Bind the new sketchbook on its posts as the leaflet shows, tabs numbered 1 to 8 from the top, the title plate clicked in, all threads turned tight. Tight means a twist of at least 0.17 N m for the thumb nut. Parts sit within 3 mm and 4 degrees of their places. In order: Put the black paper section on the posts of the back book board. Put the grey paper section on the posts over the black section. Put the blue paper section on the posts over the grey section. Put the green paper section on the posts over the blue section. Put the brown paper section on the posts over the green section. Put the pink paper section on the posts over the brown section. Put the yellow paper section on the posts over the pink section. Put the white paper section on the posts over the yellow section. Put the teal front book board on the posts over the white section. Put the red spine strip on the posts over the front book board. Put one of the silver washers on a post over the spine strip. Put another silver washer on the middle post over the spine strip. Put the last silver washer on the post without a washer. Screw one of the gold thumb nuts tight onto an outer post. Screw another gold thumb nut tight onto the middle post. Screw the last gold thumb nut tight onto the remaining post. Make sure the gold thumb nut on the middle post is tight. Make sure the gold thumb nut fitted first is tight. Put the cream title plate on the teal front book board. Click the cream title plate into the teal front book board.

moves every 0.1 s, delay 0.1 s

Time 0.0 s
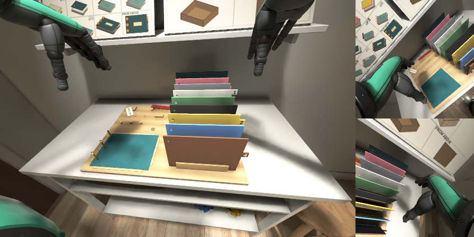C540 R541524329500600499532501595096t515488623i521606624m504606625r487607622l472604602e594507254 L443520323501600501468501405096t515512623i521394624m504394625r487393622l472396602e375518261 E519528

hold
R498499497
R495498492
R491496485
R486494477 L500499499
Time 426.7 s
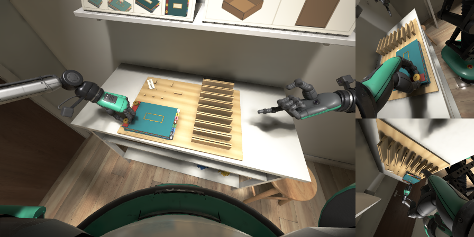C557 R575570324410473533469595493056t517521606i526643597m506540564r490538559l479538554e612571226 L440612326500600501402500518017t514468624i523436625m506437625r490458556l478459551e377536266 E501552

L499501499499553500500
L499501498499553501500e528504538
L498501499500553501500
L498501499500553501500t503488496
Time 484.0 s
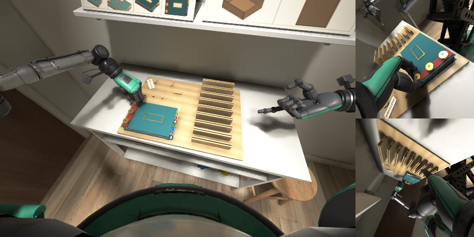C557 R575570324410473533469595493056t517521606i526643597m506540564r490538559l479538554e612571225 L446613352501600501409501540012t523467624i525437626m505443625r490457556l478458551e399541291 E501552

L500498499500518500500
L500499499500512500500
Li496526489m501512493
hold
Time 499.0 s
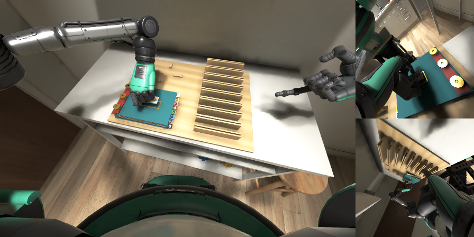C561 R575550317410473533469595493056t517521606i526643597m506540564r490538559l479538554e615566222 L465594326501600501521499598015t517474607i517434608m506454562r490457555l478458550e412531298 E501552

hold
hold
hold
hold
hold
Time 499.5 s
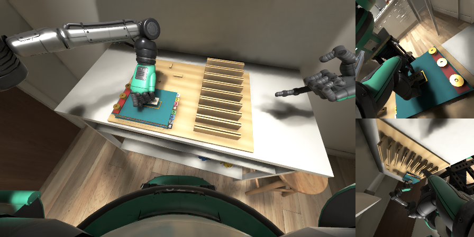C561 R575550317410473533469595493056t517521606i526643597m506540564r490538559l479538554e615566222 L465594326500600501521499598015t517474607i517434608m506454562r490457555l478458550e412531298 E501552

L501501500
L501503500499501499500e502498501
L501506500499502499500
L501507500500502500500
L501507500500502500500
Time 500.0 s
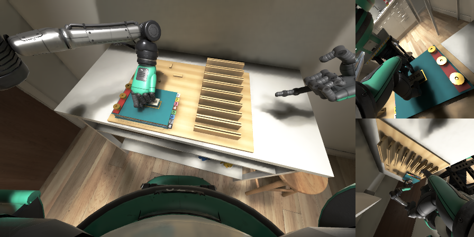C561 R575550317410473533469595493056t517521606i526643597m506540564r490538559l479538554e615566222 L466596326500600500523500597015t517474607i517434608m506454562r490457555l478458550e413531299 E501552

L501506500
L500504500
L500503500
hold
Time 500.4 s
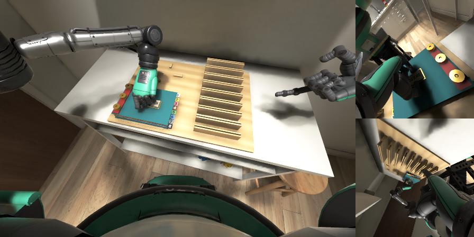C561 R575550317410473533469595493056t517521606i526643597m506540564r490538559l479538554e615566222 L466598326501600500524500597015t517474607i517434608m506454562r490457555l478458550e414532299 E501552

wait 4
L500499500
L501498500
L502498499500499500500
L503499499500498500500
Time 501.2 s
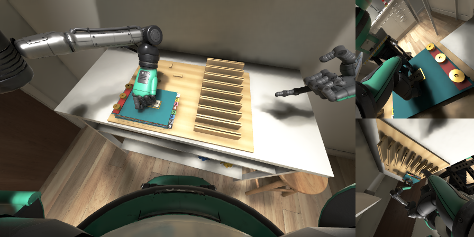C561 R575550317410473533469595493056t517521606i526643597m506540564r490538559l479538554e615566222 L466598326501600500524500597015t517474607i517434608m506454562r490457555l478458550e414532299 E501552

L502500499
L502501499
hold
L502501500
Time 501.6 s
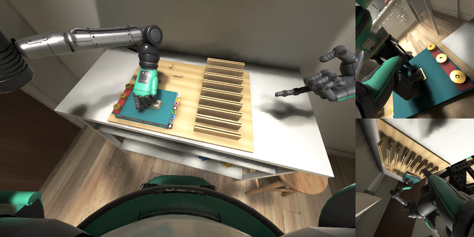C561 R575550317410473533469595493056t517521606i526643597m506540564r490538559l479538554e615566222 L466598326501600500523500597015t518474607i517434608m506454562r490457555l478458550e414532299 E501552

hold
hold
hold
Lt498495498i501507496
hold
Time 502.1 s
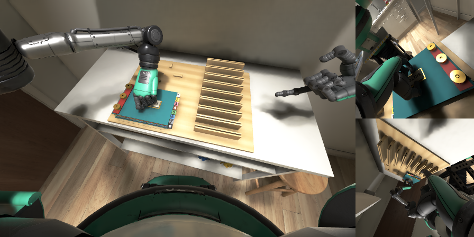C561 R575550317410473533469595493056t517521606i526643597m506540564r490538559l479538554e615566222 L466598326501600500523500597015t518474607i517434608m506454562r490457555l478458550e414532299 E501552

hold
L501499499
L501497500500499499500
L502497500500498499500
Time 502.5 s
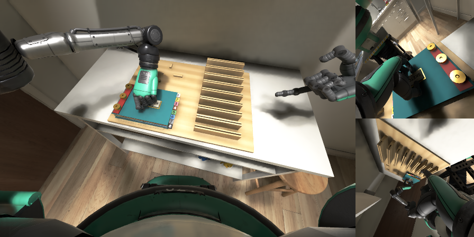C561 R575550317410473533469595493056t517521606i526643597m506540564r490538559l479538554e615566222 L466598326501600500522500597015t518474607i517434607m506454562r490457555l478458550e414532299 E501552

L503498500500498500500
L502500500500498500500
L501502500
hold
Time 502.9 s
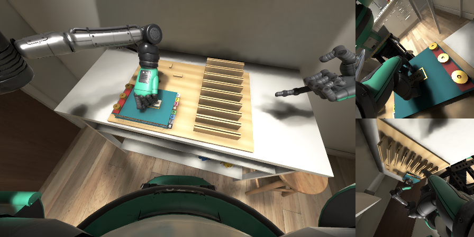C561 R575550317410473533469595493056t517521606i526643597m506540564r490538559l479538554e615566222 L467598326502600500520499598015t517474607i517434607m506454562r490457555l478458550e414532299 E501552

hold
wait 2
L500501500
hold
hold
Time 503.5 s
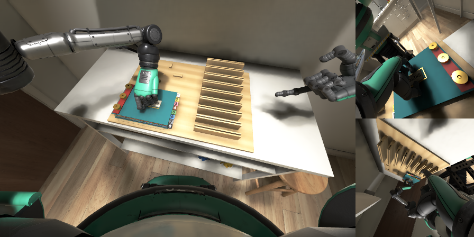C561 R575550317410473533469595493056t517521606i526643597m506540564r490538559l479538554e615566222 L467598326502600500520499598015t516474607i517433607m506454562r490457555l478458550e414532299 E501552

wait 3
L500499500
L501497500500499499500
L502497499500498499500
L502499499500497500500
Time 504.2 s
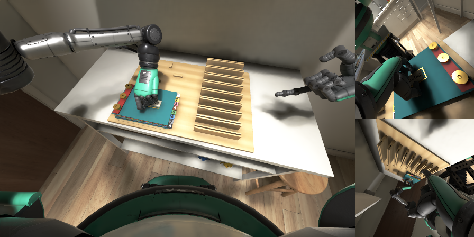C561 R575550317410473533469595493056t517521606i526643597m506540564r490538559l479538554e615566222 L467598326502600500519499598015t516474607i517434607m506454562r490457555l478458550e413532299 E501552

L501501499
L500502499500498500500
hold
hold
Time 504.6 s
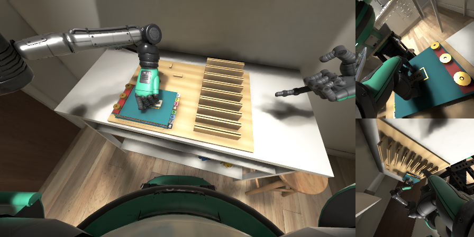C561 R575550317410473533469595493056t517521606i526643597m506540564r490538559l479538554e615566222 L468598326502600501516499599015t516474607i517434607m506454562r490457555l478458550e413533299 E501552

L500500500
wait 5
L500498500
L501497500
L502498500500499500500t501494497i501507498
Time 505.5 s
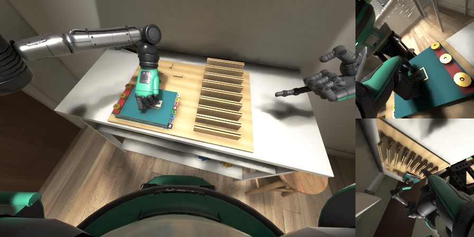C561 R575550317410473533469595493056t517521606i526643597m506540564r490538559l479538554e615566222 L468598326502600501515499599015t516474607i517434607m506454562r490457555l478458550e413533299 E501552

L503499500500498500500
L502501500
L501501499500499499500
L500501499
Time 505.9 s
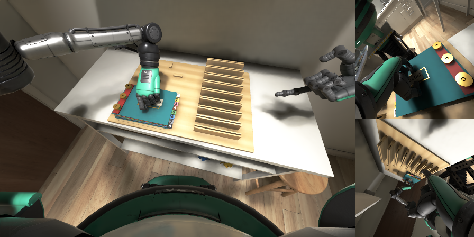C561 R575550317410473533469595493056t517521606i526643597m506540564r490538559l479538554e615566222 L469598326502600501514499599015t517474607i517434608m506454562r490457555l478458550e413533299 E501552

hold
hold
L500500500
L500501500
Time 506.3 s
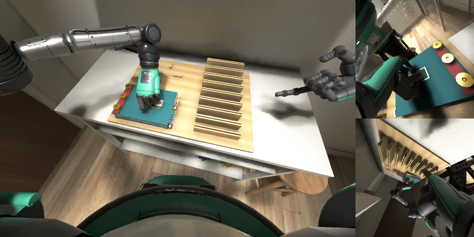C561 R575550317410473533469595493056t517521606i526643597m506540564r490538559l479538554e615566222 L469598326503600501513499599015t517474607i517434608m506454562r490457555l478458550e413533299 E501552

hold
hold
hold
hold
hold
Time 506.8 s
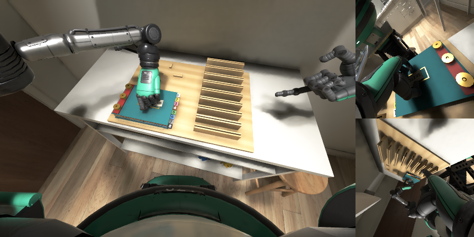C561 R575550317410473533469595493056t517521606i526643597m506540564r490538559l479538554e615566222 L469598326503600501513499599015t517474607i517434608m506454562r490457555l478458550e413533299 E501552

L500499500
L501497499
L502497499500498500500
L502499498
L501501499500498499500
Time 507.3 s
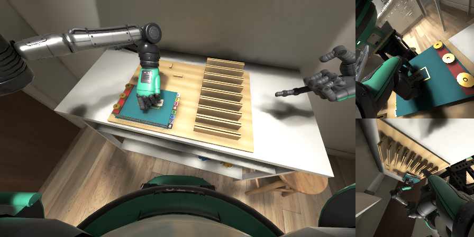C561 R575550317410473533469595493056t517521606i526643597m506540564r490538559l479538554e615566222 L469597325503600501512499599015t517474607i517434608m506454562r490457555l478458550e413533299 E501552

L501501499
L500501500
hold
L500500500
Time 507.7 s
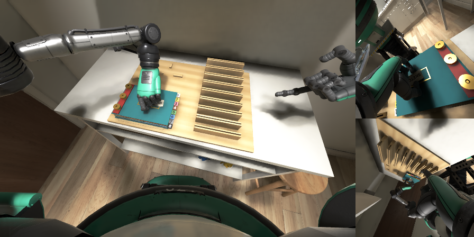C561 R575550317410473533469595493056t517521606i526643597m506540564r490538559l479538554e615566222 L470598325504600501510499599015t517474607i517434608m506454562r490457555l478458550e413533298 E501552

hold
hold
L500500500
L500501500
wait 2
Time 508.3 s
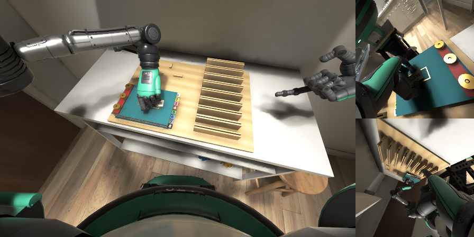C561 R575550317410473533469595493056t517521606i526643597m506540564r490538559l479538554e615566222 L470598325504600501511499599015t517474607i517433608m506454562r490457555l478458550e413533298 E501552

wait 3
L500499499e500496500
L501497499
L502497499500499499500
L502499499500498499500
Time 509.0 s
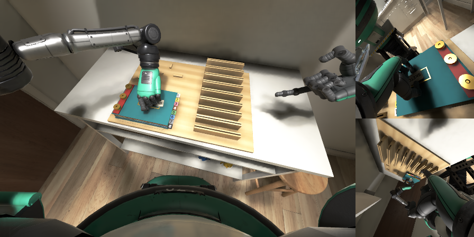C561 R575550317410473533469595494056t517521606i526643597m506540564r490538559l479538554e615566222 L470598325504600501510499599015t517474607i517434608m506454562r490457555l478458550e413533299 E501552

L501501499
hold
L500501499
hold
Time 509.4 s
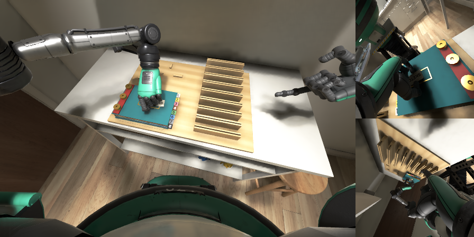C561 R575550317410473533469595493056t517521606i526643597m506540564r490538559l479538554e615566222 L470598325505600501509499600015t517474607i517434608m506454562r490457555l478458550e412533298 E501552

hold
hold
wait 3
L500498500
L499497500500501500500
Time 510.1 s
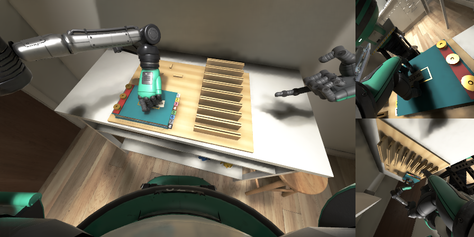C561 R575550317410473533469595493056t517521606i526643597m506540564r490538559l479538554e615566222 L470598325505600501509499600015t517474607i517434608m506454562r490457555l478458550e412533298 E501552

L497498501501503501500
L495499502501504501500
L494499502501506502500
L493500503502507502500
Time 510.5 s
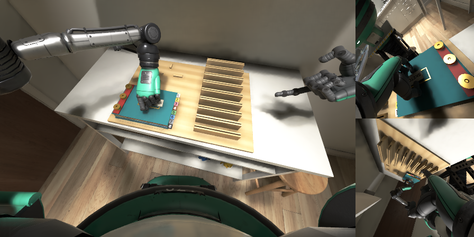C561 R575550317410473533469595493056t517521606i526643597m506540564r490538559l479538554e615566222 L469597325503600502514498599015t517474607i517434608m506454562r490457555l478458550e413532298 E501552

L493500503502506502500
L494500502501505502500
L496500501
L498501501501502500500
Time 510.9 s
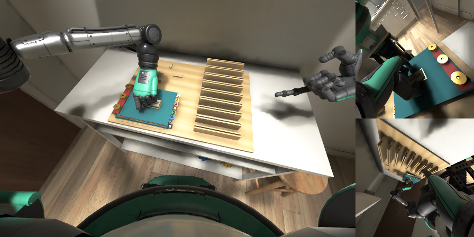C561 R575550317410473533469595493056t517521606i526643597m506540564r490538559l479538554e615566222 L466598326501600503522497597015t517474607i517434608m506454562r490457555l478458550e413532299 E501552

hold
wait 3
Lt500495498
hold
hold
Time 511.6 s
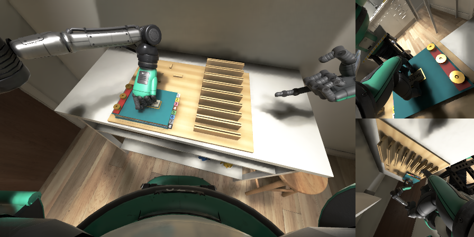C561 R575550317410473533469595493056t517521606i526643597m506540564r490538559l479538554e615566222 L466598327501600504523496597015t517474607i517434608m506454562r490457555l478458550e412532298 E501552

L500501499
L500501498500499500500
L500502499
L500502499
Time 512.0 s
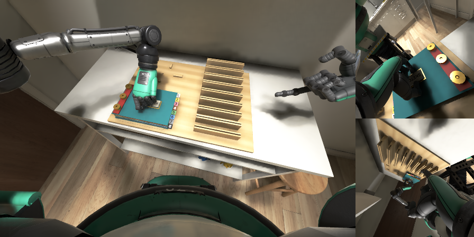C561 R575550317410473533469595493056t517521606i526643597m506540564r490538559l479538554e615566222 L466598326501600504522496597015t517474607i517434608m506454562r490457555l478458550e412532298 E501552

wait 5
L500501500
L500500500
hold
hold
L500501500
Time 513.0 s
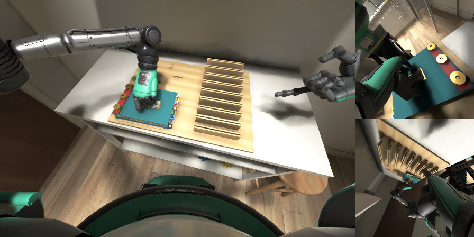C561 R575550317410473533469595494056t517521606i526643597m506540564r490538559l479538554e615566222 L466599326501600504522496597015t517474607i517434608m506454562r490457555l478458550e412532298 E501552

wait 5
Lt500497499i501504498
Lt500499500i500501500
Lt500501500i500499500
Lt500502500i500498500
Lt500503500i500497500
Lt499504500i499496500
Lt499504500i498493501m500501504r500502504l500502503
Li499492501m500501506l500501503
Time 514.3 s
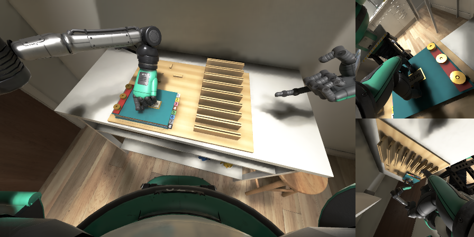C561 R575550317410473533469595493056t517521606i526643597m506540564r490538559l479538554e615566222 L466599326501600504522496597020t517478607i517431607m506454563r490457556l478458551e412532298 E501552

Li499496500m500500506r500502507l501502506
Lm500500506r500500504l501501503
L500498500i500501500m500501505r500500504l500500502
L501494500499500501500m500501504l500500502
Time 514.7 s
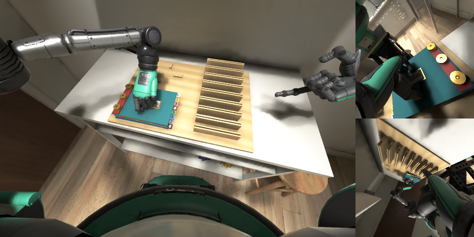C561 R575550317410473533469595493056t517521606i526643597m506540564r490538559l479538554e615566222 L466599326501600504522496597025t516480607i516425608m506455571r490459562l479460556e412532298 E501552

L501490500i500501500r500500502
L502489500498500501500r500500502
L502489500498500502500m500500501l500500501e504493502
L502490500r500501501l500500501
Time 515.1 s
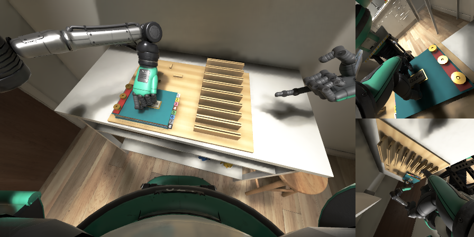C561 R575550317410473533469595493056t517521606i526643597m506540564r490538559l479538554e615566222 L467595326500600502522498598024t516480607i516426608m506456574r490459565l478460558e414530299 E501552

L501493499499500501500
hold
L500499500l501501501
hold
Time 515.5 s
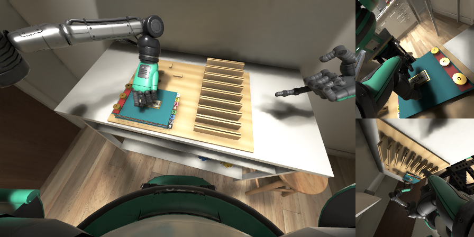C561 R575550317410473533469595493056t517521606i526643597m506540564r490538559l479538554e615566222 L467592326498600501522500598024t516480607i516426608m506456574r490460566l479461559e414529299 E501552

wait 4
Lt501494500i501506500
Lt501488500i501511500
Li501512500
Lt501492500i501505500
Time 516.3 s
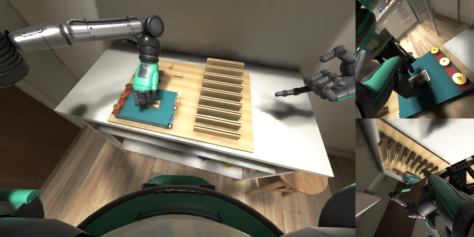C561 R575550317410473533469595493056t517521606i526643597m506540564r490538559l479538554e615566222 L467592326498600501522500598009t517470607i518436608m506456574r490460566l479461560e414529299 E501552

Lt500501499i500501499
Lt500504498i501503498m500500499r500500499l500500499
Lt500503500i500502500m499500500r500500501l500499500
Lt500498501m500500501r500500501l500499500
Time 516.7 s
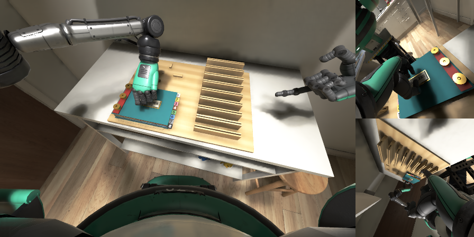C561 R575550317410473533469595493056t517521606i526643597m506540564r490538559l479538554e615566222 L467592326498600501522500598008t517471606i518439607m506456574r490460566l479461559e414529299 E501552

Lt500496501m500500501l500500501
Lt500499499i500501499
Lt501498498i501504498m500500498r500500498l500500499
Lt500500499i500501500m500500499r500500499l500500499
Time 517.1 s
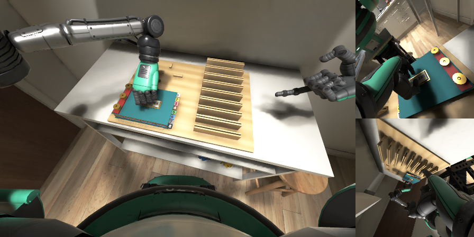C561 R575550317410473533469595493056t517521606i526643597m506540564r490538559l479538554e615566222 L467592326498600501522500598005t518468606i518440607m506457574r490460566l479461560e414529299 E501552

L502501499t500498500i500502500m500500499r500500499
L504505498t500499501i500498501m500500501r500500501l500500501
L506508498500500499500
L506509498
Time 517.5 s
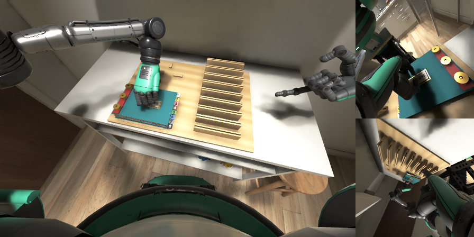C561 R575550317410473533469595493056t517521606i526643597m506540564r490538559l479538554e615566222 L468594325499600501522500598004t518467606i519440608m506457574r490460566l478461560e415530300 E501552

L505509499
L503510499
L501508500
L500506500
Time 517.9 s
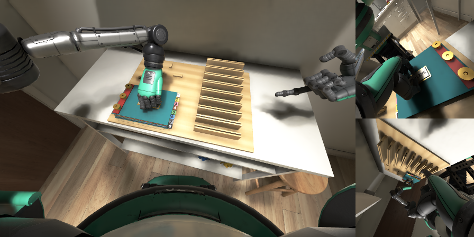C561 R575550317410473533469595493056t517521606i526643597m506540564r490538559l479538554e615566222 L470598325499600501522500598004t518466606i519439607m506457574r490460566l478461560e416532300 E501552

L500507500i499500501
L499509500
L499510500t500499500i500500501r500500499l501500499
L500512500t500496500i500503500m500500498r500500497l501500498
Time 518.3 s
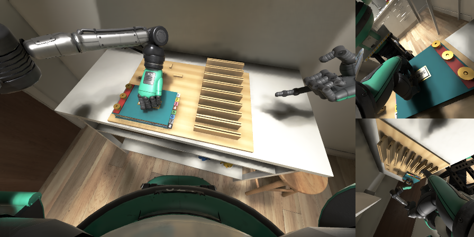C561 R575550317410473533469595494056t517521606i526643597m506540564r490538559l479538554e615566222 L470598326499600501522499598004t518466605i518439606m506457574r490460566l479461560e416533300 E501552

L500513500t500495499i500504500m500500497l501500497
L500515500m500500497r500500497
L500516500m500500497r500500497l500500497
L500517501m500500497r500500497
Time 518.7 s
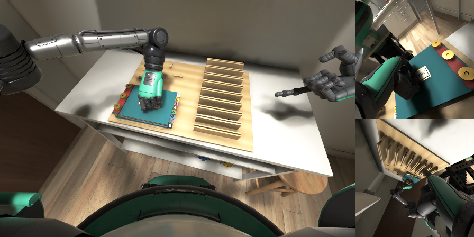C561 R575550317410473533469595494056t517521606i526643597m506540564r490538559l479538554e615566223 L470599326499600501522499598000t517463603i519440604m506457571r490460563l479461557e417533301 E501552

hold
Lm500500497r500500497l501499498
hold
Lm500500497r500499497l500499498
hold
L500513502t501501503i500501503r500500499l500500499
L500509502t500507506i499496505m500500503r500500502l500500502
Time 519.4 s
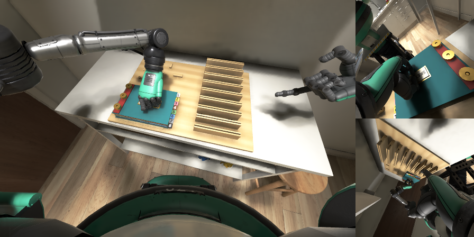C561 R575550317410473533469595494056t517521606i526643597m506540564r490538559l479538554e615566223 L470599326499600501522499598000t517461601i519441603m506456565r490459558l479459552e417534301 E501552

L500504502t500512505i498491505m500500506r500500506l501501506e500497500
L500497502t500513505i498490505m500499507r500500505l500501506
L498489502t500515505i498488504m500500503l500500503
L496482501t499512503i498491503m500500504r500500502l500500502
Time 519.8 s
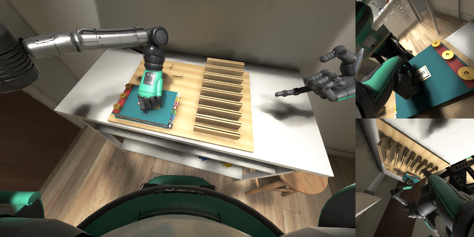C561 R575550317410473533469595493056t517521606i526643597m506540564r490538559l479538554e615566222 L470598325499600501522499598008t517469605i518436606m506456571r491460563l479460557e416532300 E501552

L495479501t500504500i500498500
L495484500t500499499i500501500m500500502r500500502
L497490500t500497499i500502499l500501501
hold
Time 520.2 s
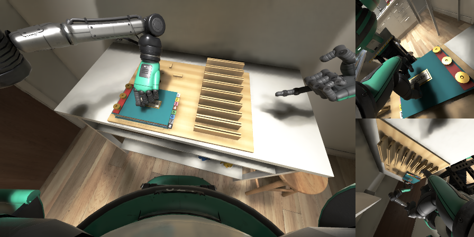C561 R575550317410473533469595494056t517521606i526643597m506540564r490538559l479538554e615566222 L468591326499600501522499598019t517477607i517429608m506457574r491460565l479460559e414529299 E501552

Li500501500
hold
hold
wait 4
L500494500t500504500i500496500e500490500
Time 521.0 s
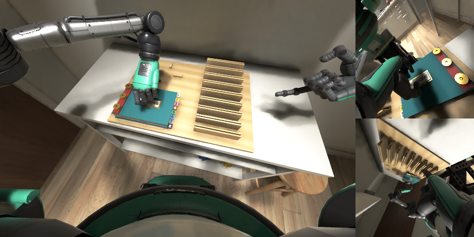C561 R575550317410473533469595493056t517521606i526643597m506540564r490538559l479538554e615566222 L468590326499600501522500598017t517476606i517430608m506457574r491460565l479461560e414529299 E501552

L499487500500499500500e500482500
L495481502500495500500e495483497
L490479503500490500500
L485482505500485500500
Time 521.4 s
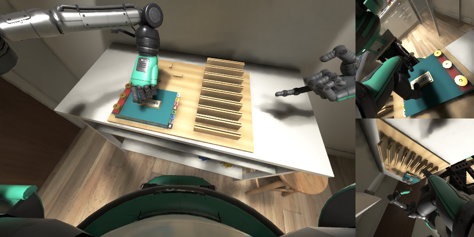C561 R575550317410473533469595493056t517521606i526643597m506540564r490538559l479538554e615566222 L467586326499600501519499598023t517479606i517427608m506457574r491460565l479461560e414524299 E501552

L483486505500482500500
L482487506500482500500
L482487506500482500500
L482488506500481500500
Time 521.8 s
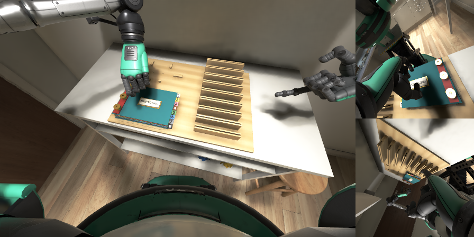C561 R575550317410473533469595493056t517521606i526643597m506540564r490538559l479538554e615566222 L460578328499600501492499600023t517480606i517427608m506457574r491460565l479461560e405522294 E501552

L482488506500481500500e483495489
L482488506500482500500e484492488
L482488506500482500500
L484488506501483500500
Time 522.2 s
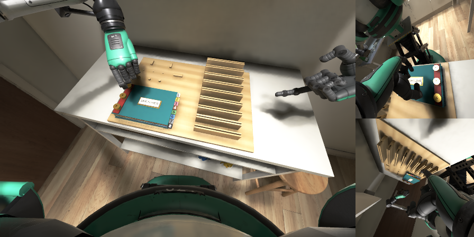C561 R575550317410473533469595493056t517521606i526643597m506540564r490538559l479538554e615565222 L452573331499600500465499594023t517480606i517427608m506457574r491460565l479461560e398519289 E501552

L486490505500485500500
L490492504500489500500
L493495502500493500500
L497498501
